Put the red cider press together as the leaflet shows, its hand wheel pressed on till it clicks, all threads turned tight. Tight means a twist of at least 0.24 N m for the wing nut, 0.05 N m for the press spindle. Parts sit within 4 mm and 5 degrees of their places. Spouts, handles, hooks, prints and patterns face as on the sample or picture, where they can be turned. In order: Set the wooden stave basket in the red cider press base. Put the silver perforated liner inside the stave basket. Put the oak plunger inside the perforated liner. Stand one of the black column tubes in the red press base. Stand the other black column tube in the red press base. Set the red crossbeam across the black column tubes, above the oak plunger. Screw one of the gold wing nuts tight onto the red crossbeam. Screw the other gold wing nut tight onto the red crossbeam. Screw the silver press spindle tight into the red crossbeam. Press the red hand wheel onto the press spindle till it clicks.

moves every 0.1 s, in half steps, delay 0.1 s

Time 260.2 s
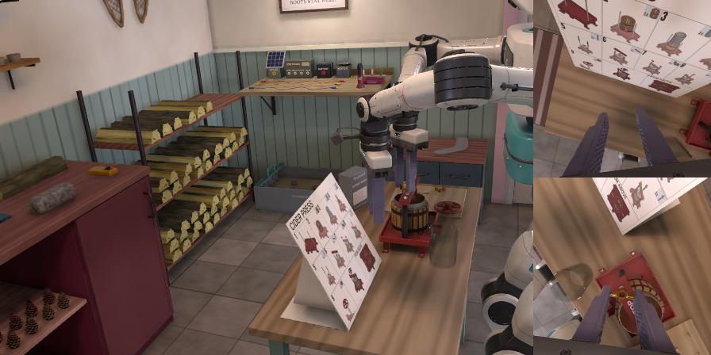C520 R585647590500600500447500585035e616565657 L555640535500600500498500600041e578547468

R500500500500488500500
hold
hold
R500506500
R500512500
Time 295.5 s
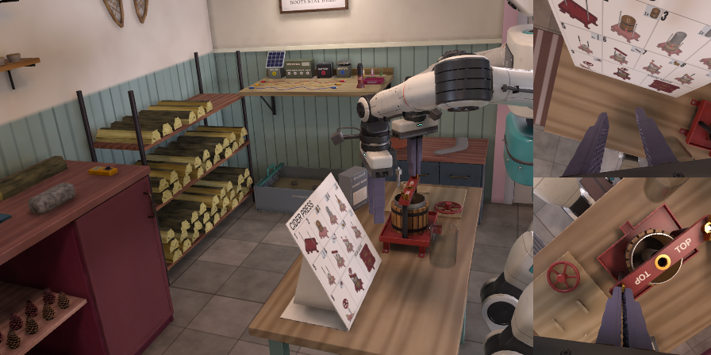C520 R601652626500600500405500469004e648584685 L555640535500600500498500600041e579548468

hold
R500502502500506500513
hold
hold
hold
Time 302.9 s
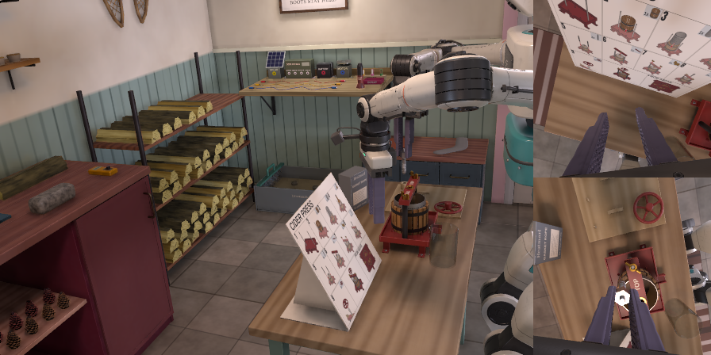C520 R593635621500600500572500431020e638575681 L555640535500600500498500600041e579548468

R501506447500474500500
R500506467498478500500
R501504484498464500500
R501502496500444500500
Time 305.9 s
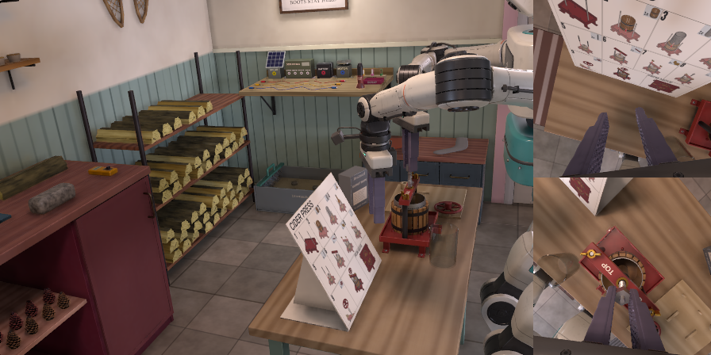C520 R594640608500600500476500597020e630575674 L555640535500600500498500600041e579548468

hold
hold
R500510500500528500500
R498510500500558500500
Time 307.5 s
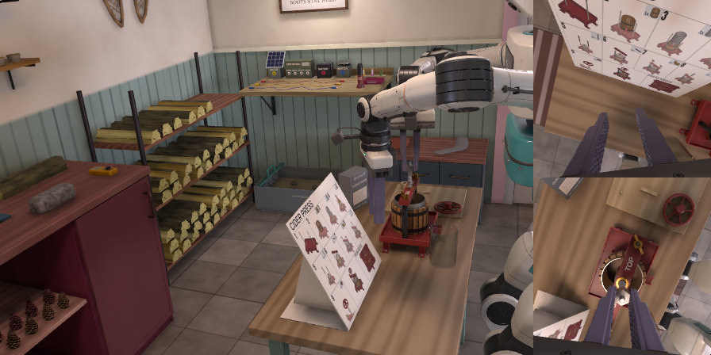C520 R593640608500600500596500471020e630579673 L555640535500600500498500600041e579548468

R500510502500604498500
R500510502500604500500
R500510502500606500500
R500510502500606498500
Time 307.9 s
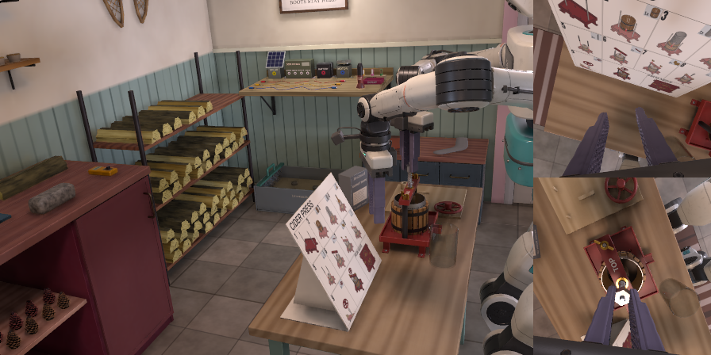C520 R593641608500600500548500412020e630581673 L555640535500600500498500600041e579548468

R500510502500604498500
R502510502500604500500
R502510500500606500500
R502510500500606498500
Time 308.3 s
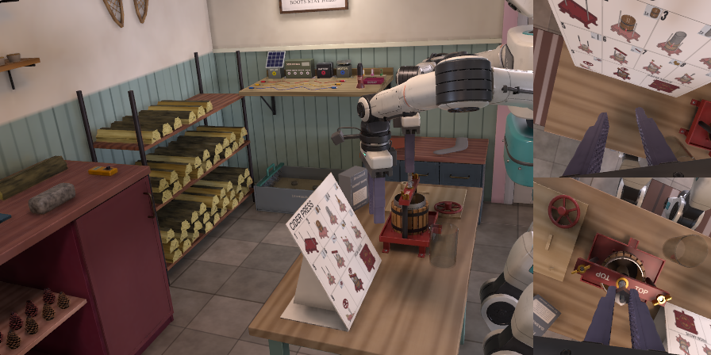C520 R593641608500600500473500404020e631584673 L555640535500600500498500600041e579548468

R502510500500604500500
R502510500500604500500
R502510500500604498500
R502510500500602500500
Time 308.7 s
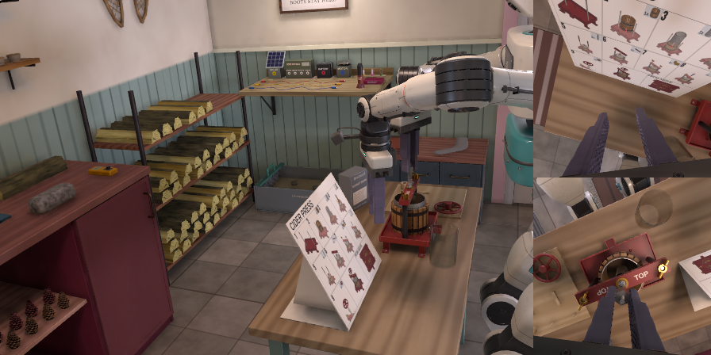C520 R593641608500600500413500451020e631587672 L555640535500600500498500600041e579548468

R502510500500590500500e504510499
R500508500500572498500
R500502500500542500500
R500496500500516500500
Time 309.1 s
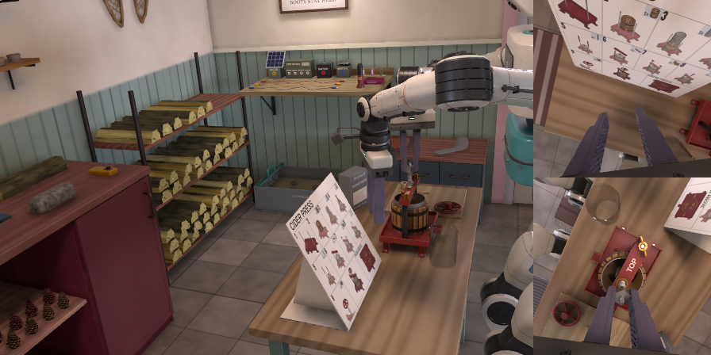C520 R593641608500600500401500514020e631588672 L555640535500600500498500600041e579548468

R500494500
hold
hold
R500496498
R500500498500500500512
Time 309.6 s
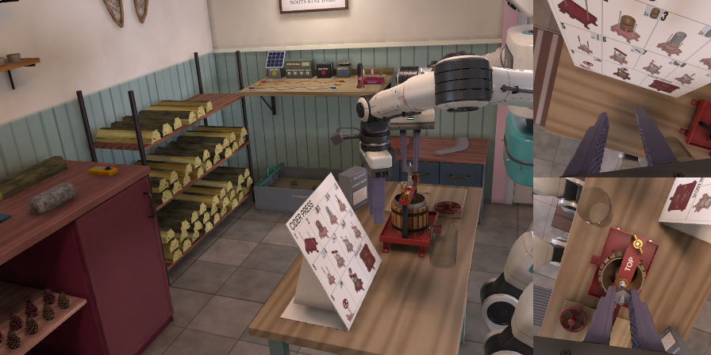C520 R593641608500600500402500521020e631589672 L555640535500600500498500600041e579548468

hold
hold
hold
R500502500500496500500
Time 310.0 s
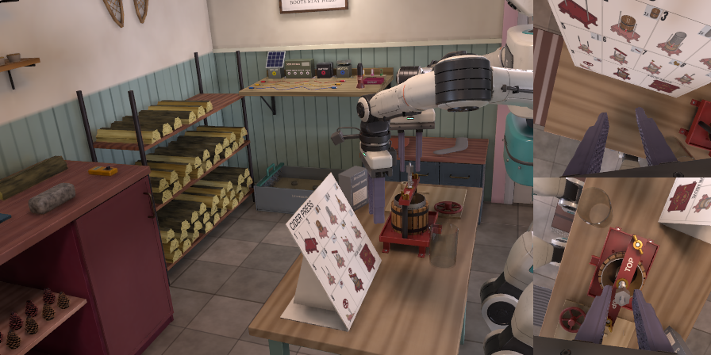C520 R593641608500600500402500521032e631589671 L555640535500600500498500600041e579548468

R500502500500472500500
R500500500500444500500
R500500500500418500500
R500500500500402500500
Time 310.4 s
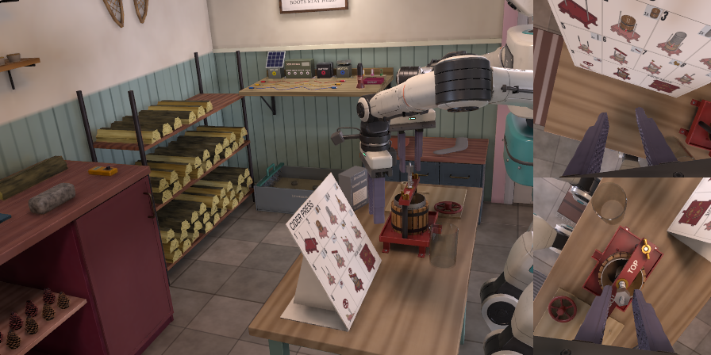C520 R593641608500600500400500500032e631588672 L555640535500600500498500600041e579548468

R500500500500396500500
R500500500500396498500
R500500500500396500500
R500500500498396500500
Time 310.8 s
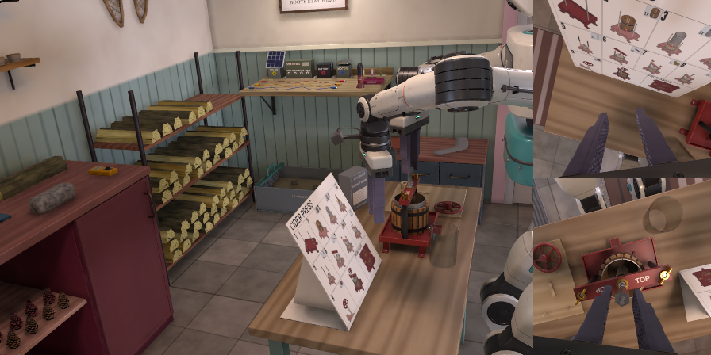C520 R593641608500600500434501425032e630585672 L555640535500600500498500600041e579548468

R500500500498394500500
R500500500500394500500
R500500500500396500500
R500500500500396500500
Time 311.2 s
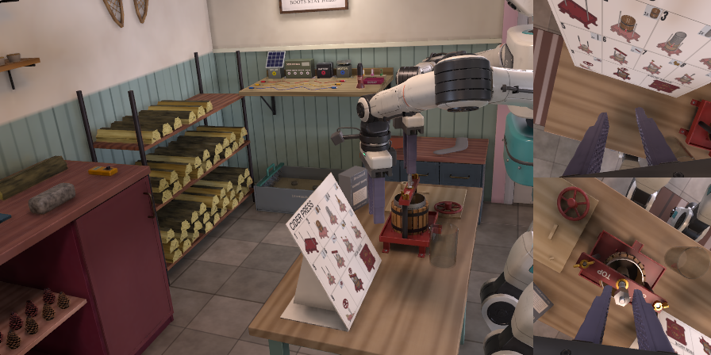C520 R593641608500600500507500400032e630583673 L555640535500600500498500600041e579548468

R500500502500394500500
R500500500500394500500
R500500500498396500500
R500500500498396500500
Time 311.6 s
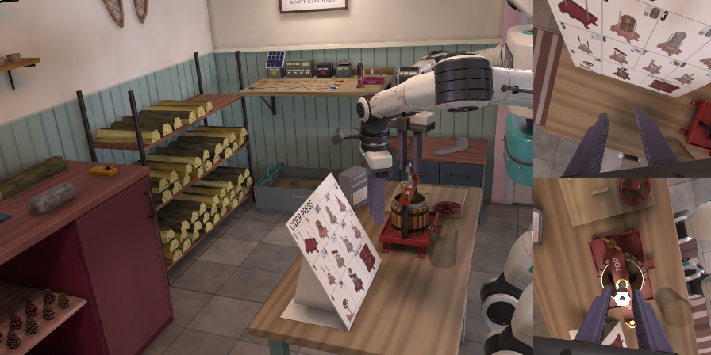C520 R593641608500600501569500428032e630581673 L555640535500600500498500600041e579548468

R500500500500394500500
R500500500500394500500
R500500500500396500500
R500500500500396500500
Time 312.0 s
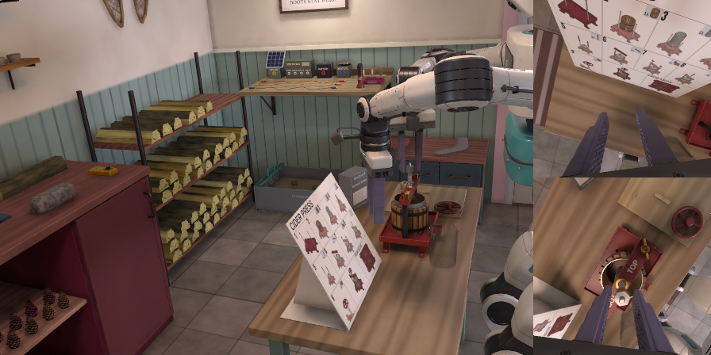C520 R593641608500600500600500498032e630579673 L555640535500600500498500600041e579548468

R500500500500394500500
R500500500500394500500
R500500500500396498500
R500500500500396498500
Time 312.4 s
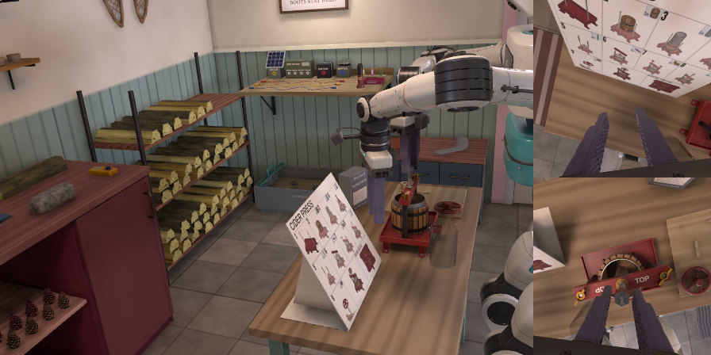C520 R593641608500600500565500576032e630577674 L555640535500600500498500600041e579548468

R500500500500394500500
R500500500498398500500
R500500500500410500500
R500500500500428500500
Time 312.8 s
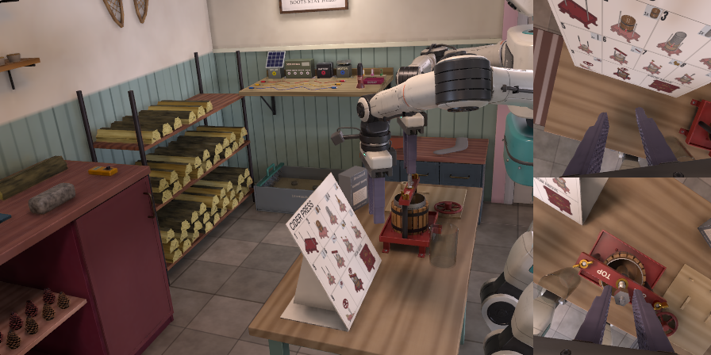C520 R593641608500600500494500600032e630576674 L555640535500600500498500600041e579548468

R500500498500458500500
hold
hold
R500500502500502500484
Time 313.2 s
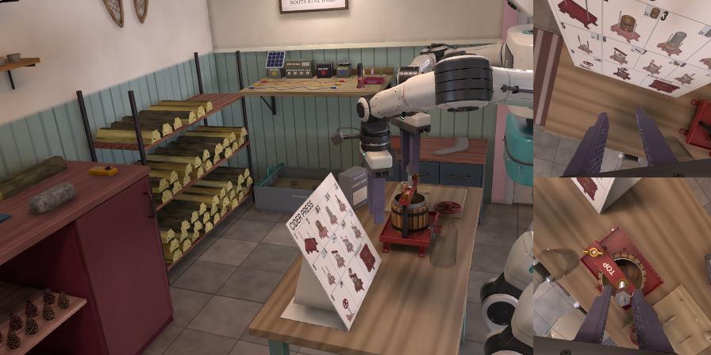C520 R593641608500600500469500595032e630575674 L555640535500600500498500600041e579548468

hold
R500500500500500500500
hold
hold
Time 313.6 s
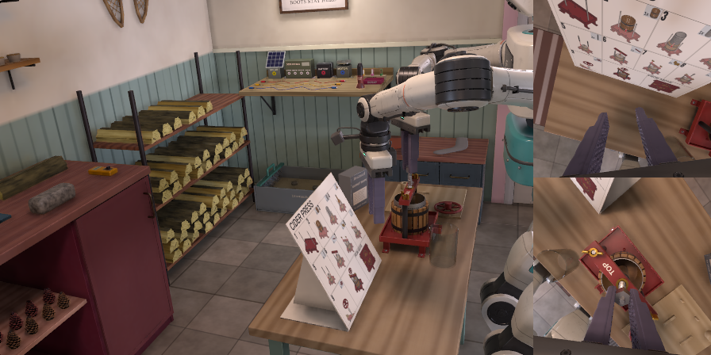C520 R593641608500600500469500595020e630575674 L555640535500600500498500600041e579548468

hold
R500500500500504500500
R500500500500528500500
R500500500500556500500e500498500
R500500500500582500500
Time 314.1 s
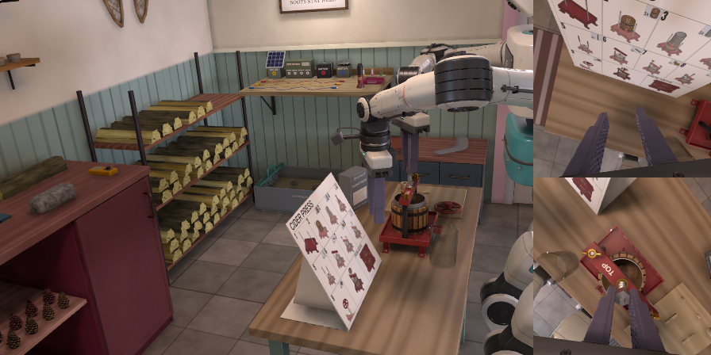C520 R593641608500600500477500597020e630576674 L555640535500600500498500600041e579548468

R500500500500598500500
R500500500500604500500
R500500500502604500500
R500500500502604500500
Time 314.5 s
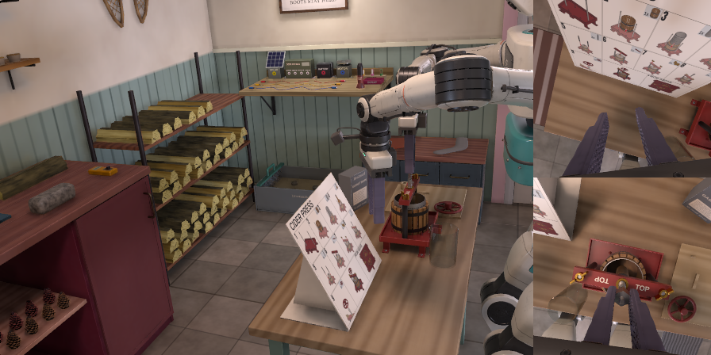C520 R593641608500600500544500590020e630576674 L555640535500600500498500600041e579548468

R500500500500606500500
R500500500500606500500
R500500500500604500500
R500500500500604500500
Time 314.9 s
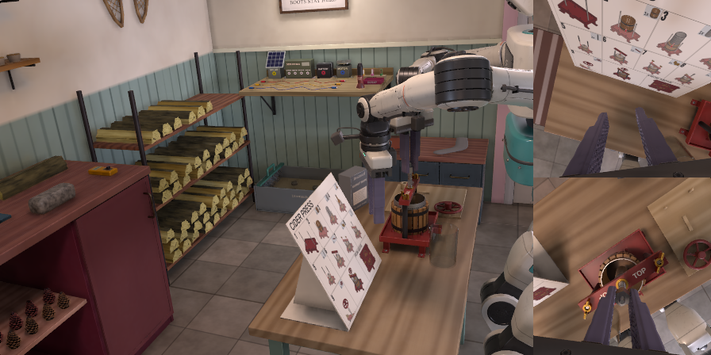C520 R593641608500600500591500541020e630578674 L555640535500600500498500600041e579548468

R500500500500606500500e498502498
R500500500502606500500
R500500500500604500500
R500500500500604500500
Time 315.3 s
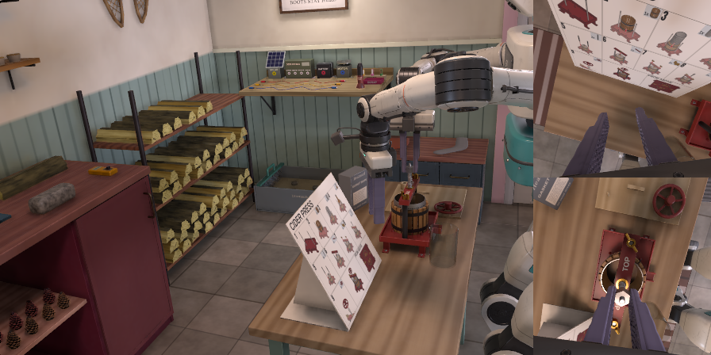C520 R593641608500600500590500456020e630580673 L555640535500600500498500600041e579548468

R500500500500606500500
R500500500500606498500
R500500500500604498500
R500500500500604500500
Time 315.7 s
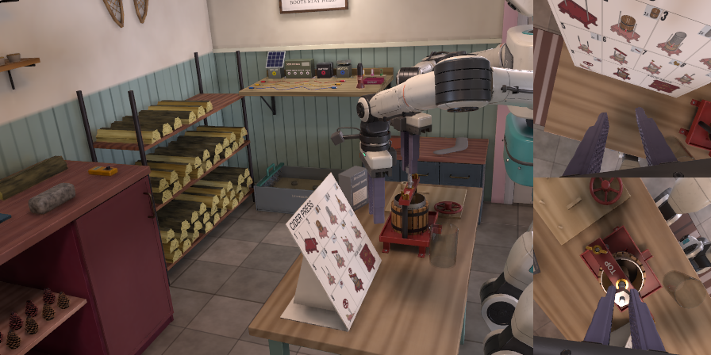C520 R593642608500600500532500405020e630582673 L555640535500600500498500600041e579548468

R500500500500606500500
R500500500500606500500
R500500500500604500500
R500500500500604500500
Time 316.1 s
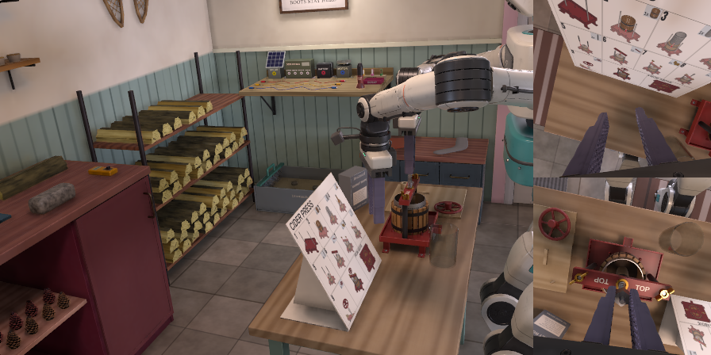C520 R593642608500600500455500411020e631585673 L555640535500600500498500600041e579548468

R500500500500606498500
R500500500500606498500
R500500500502602500500
R500500500502590500500
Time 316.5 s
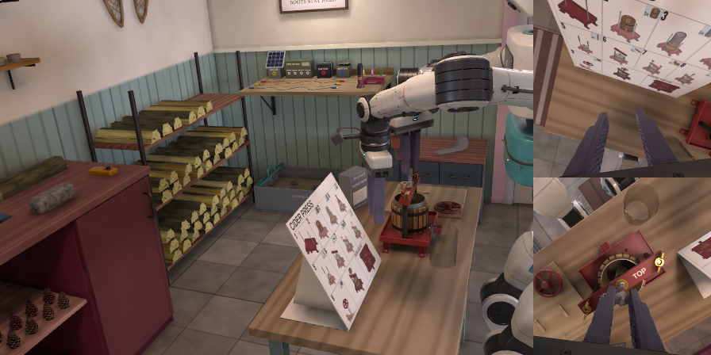C520 R593642608500600500405500468020e631588672 L555640535500600500498500600041e579548468

R500500500500572500500
R500500500500540500500
R500500500500514498500
hold
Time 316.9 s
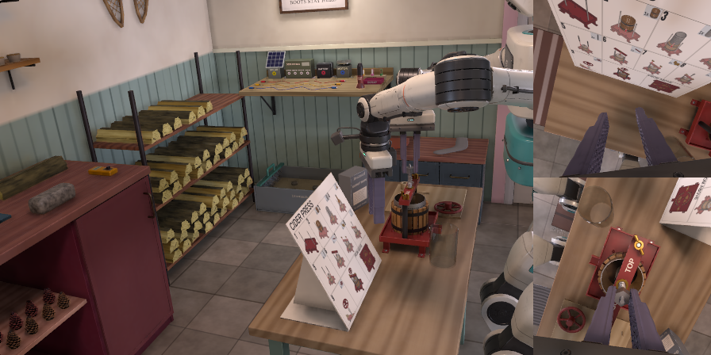C520 R593642608500600500402500520020e632590671 L555640535500600500498500600041e579548468

hold
R500500500500498500512
hold
hold
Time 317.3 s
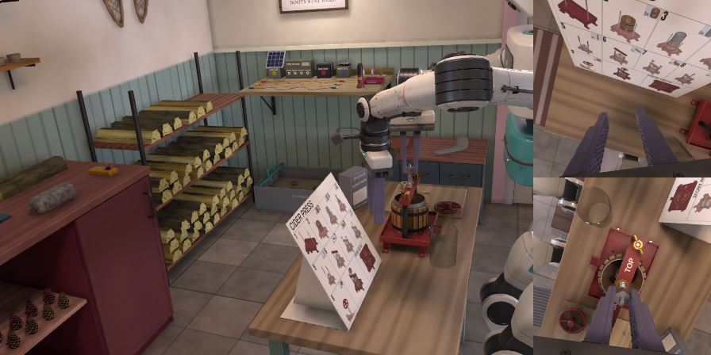C520 R593642608500600500402500521020e632590671 L555640535500600500498500600041e579548468

hold
hold
hold
R500500500500496500500
R500500500500472500500e498488502
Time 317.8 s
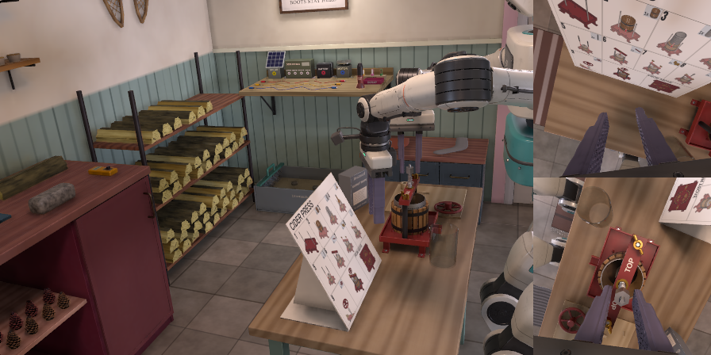C520 R593642608500600500402500520032e631590671 L555640535500600500498500600041e579548468

R500500500500444500500
R500500500500420500500
R500500500500404500500
R500500500500396500500
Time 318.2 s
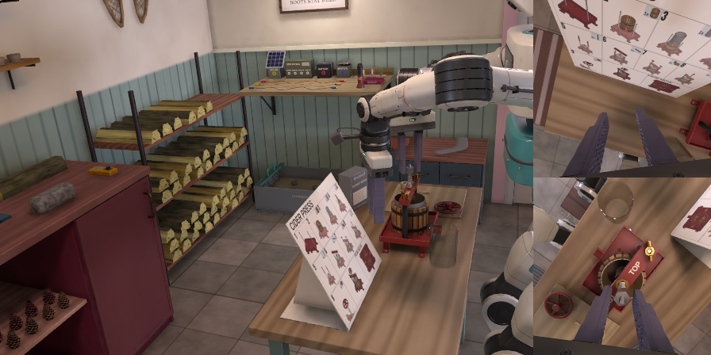C520 R593642608500600500401500483032e631588672 L555640535500600500498500600041e579548468

R500500500500394500500
R500500500500394500500
R500500500500396500500
R500498500500396500500
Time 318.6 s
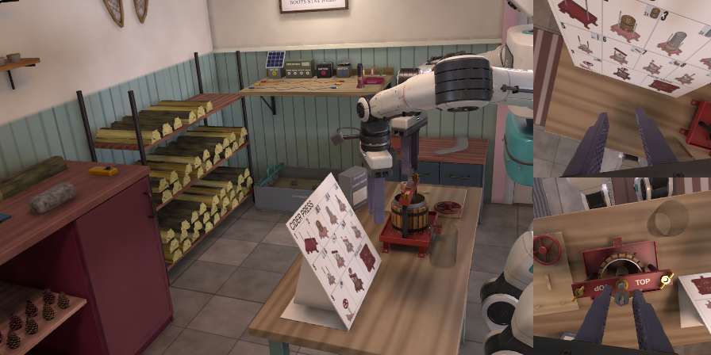C520 R593642608500600500443500418032e631585672 L555640535500600500498500600041e579548468

R500500500498394500500
R500500500498394500500
R500500502500396500500
R500500500500396500500
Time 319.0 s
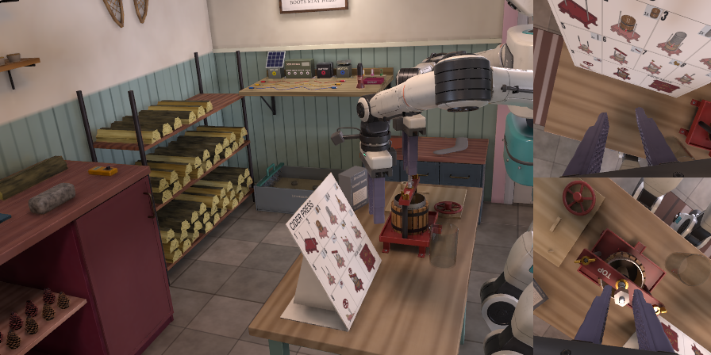C520 R593642608500600500517500402032e631583673 L555640535500600500498500600041e579548468

R500500500500396500500
R500500500500394500500
R500500500500394500500
R500500500500396500500
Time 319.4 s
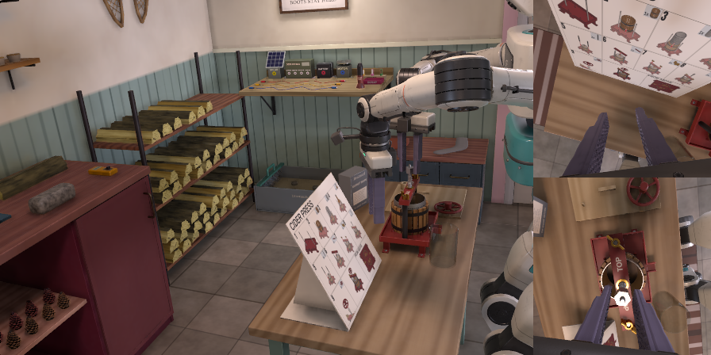C520 R593642608500600500582500443032e630580673 L555640535500600500498500600041e579548468

R500500500500396500500
R500498500500394500500
R500498500500394498500
R500500500500396498500
